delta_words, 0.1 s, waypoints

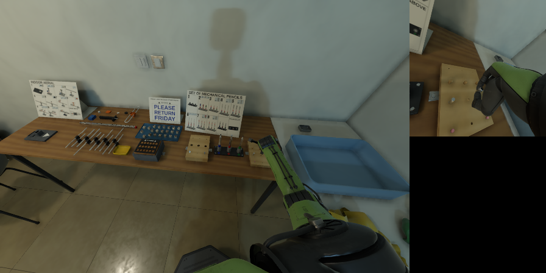R 367 668 533, 7 100 7, 65 -10 75, 0, tips 18 35 106, 19 55 108, 7 44 64, -10 42 57. Base. Head -17 45. Camera 737, 0 71 70, 100 0 0

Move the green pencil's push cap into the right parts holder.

R down 34 ccw 4t501503499i500495498m500500500r500500500 B500500500 E502501
